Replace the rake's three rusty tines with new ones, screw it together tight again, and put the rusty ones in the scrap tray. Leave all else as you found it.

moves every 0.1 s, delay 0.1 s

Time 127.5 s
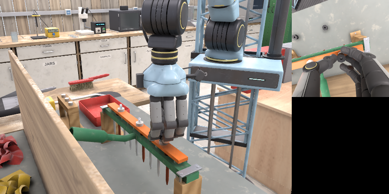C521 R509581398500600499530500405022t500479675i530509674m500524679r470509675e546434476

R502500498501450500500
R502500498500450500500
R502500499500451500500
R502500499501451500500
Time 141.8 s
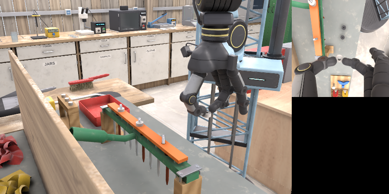C521 R540571401500600500585501552014t500478659i530596676m500515661r470596676e540429492

R536538504
R527546503
R519551503
R512552502
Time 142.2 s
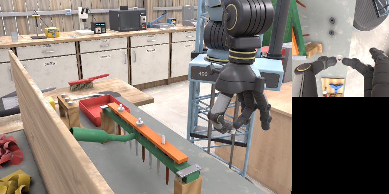C521 R556586404500600500585500552014t500478659i530596676m500515661r470596676e542432482

R507551501
R503546500
R501538500
R500531501
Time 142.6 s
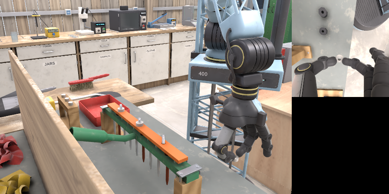C521 R560607404500600500585499552014t500478659i530596676m500515661r470596676e539442466

R500529501
R500527500
R500523499
R500516500
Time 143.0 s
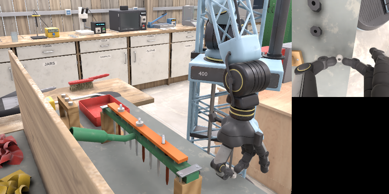C521 R560620404500600500585500552014t500478659i530596676m500515661r470596676e539449456

R500508500
hold
hold
Rt500503499m500496498
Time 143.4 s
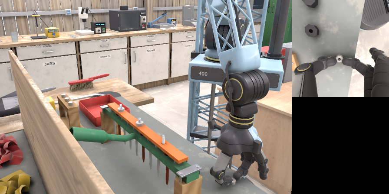C521 R560624404500600500585500552014t500478659i530596676m500515661r470596676e540451453

Rt500501500m500499500
Rt500499500m500501500
hold
Rt500498500m500502500
Rt500498500m500502500
Rt500495500i500508496m500506500r500508496
Rt500493500i500516491m500509500r500518490
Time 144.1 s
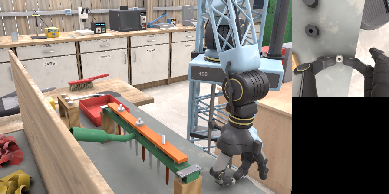C521 R560624404500600500585500552017t500476659i530596676m500517661r470596676e540451453

Rt500494499i500517490m500509499r500520488
Rt500498499i500516489r500517488
Ri500512491r500512491
Ri500509493m500501500r500508494
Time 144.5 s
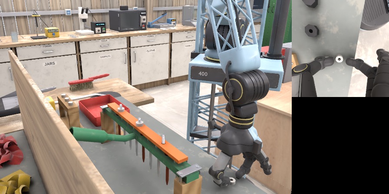C521 R560624404500600500585500552032t500470658i530613666m500526660r470616664e540451453

R500495500i500506496r500504496
R500486500i500504497
R500474501i500502498r500502498
R500464500
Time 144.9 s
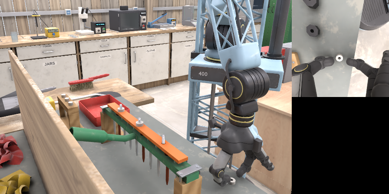C521 R560622404500600500585500552032t500471658i530624657m500527660r470621660e540450455

R499456501
R498452501i500503497
R496449502i500503497
R492448503i500503497
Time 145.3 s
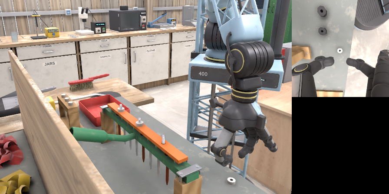C521 R560604404500600499585500552032t500471658i530619662m500527660r470623659e540440468

R485449505i500503497
R476452507i500503497
R467458509
R459466512
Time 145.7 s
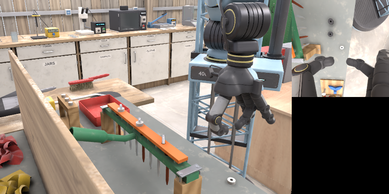C521 R554583406500600499585500552032t500471658i530617664m500527660r470623659e542430486

R453475514
R449484515i500506495
R446492515501501500500
R446498516
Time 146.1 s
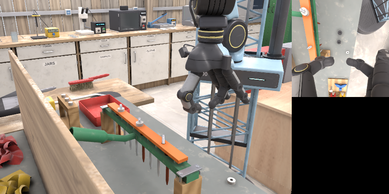C521 R535572412500600499585500552032t500471658i530616664m500527660r470623659e541426499

R446501516i500505496
R446503516i500505496
R448506516i500505496
R452511515i500504496
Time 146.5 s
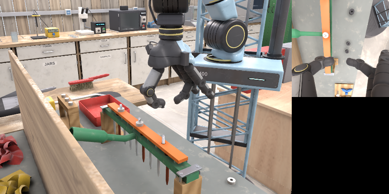C521 R512571418501600500586499552032t500471658i530621660m500527660r470623659e533428504

R461514512
R475517507i500503497
R488514503
R496507501
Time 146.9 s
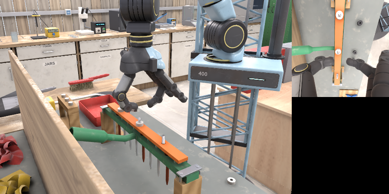C521 R496577423501600500586499552032t500471658i530621660m500527660r470623659e524432506

Ri500504496
hold
hold
R501506499i500503497
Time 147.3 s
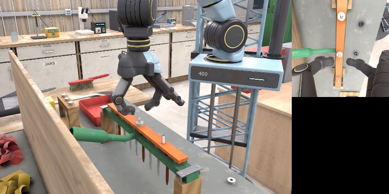C521 R495579424500600500586500552032t500471658i530622659m500527660r470623659e523433505

R502512499
R501515499i500503497
R501514500
R500513500
